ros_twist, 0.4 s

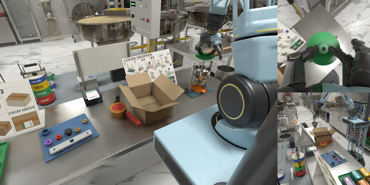R 599 -447 1108, 35 -36 -87, -71 -71 1, 27, tips 0 -27 175, 30 95 176, 0 24 177, -30 95 176. Camera -86 406 1470, 74 -37 -56, -46 -89 -3

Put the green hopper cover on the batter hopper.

twist: {linear: {x: -0.002, y: 0.000, z: -0.089}, angular: {x: 0.00, y: 0.00, z: 0.00}}
gripper: {position: 0.013}
thumb: {thumb_x: 0.000, thumb_y: 0.000, thumb_z: 0.000}
index: {index_x: 0.000, index_y: 0.000, index_z: 0.000}
middle: {middle_x: 0.000, middle_y: 0.000, middle_z: 0.000}
ring: {ring_x: 0.000, ring_y: 0.000, ring_z: 0.000}
